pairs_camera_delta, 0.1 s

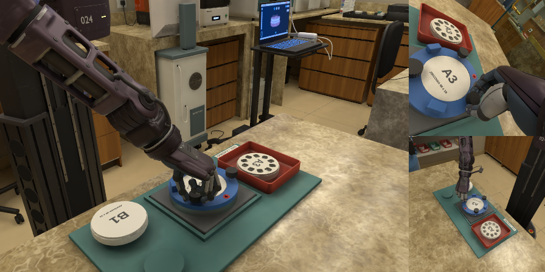R -15 109 591, -1 90 44, 100 -2 5, 18, tips 13 23 104, 20 54 105, 5 53 104, -8 34 55, -18 33 49. Base. Camera 427, 0 -89 -45

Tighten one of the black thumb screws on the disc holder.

position x=+0 y=-1 z=+1 rotation rx=+0.1 ry=+1.1 rz=+0.0 grip=-17 thumb thumb_x=+3 thumb_y=+28 thumb_z=-12 index index_x=-2 index_y=-13 index_z=-4 middle middle_x=+0 middle_y=-10 middle_z=-4 ring ring_x=+0 ring_y=+0 ring_z=-3 little little_x=+1 little_y=+0 little_z=-2 | base forward=+0 left=+0 turn_left=+0.0
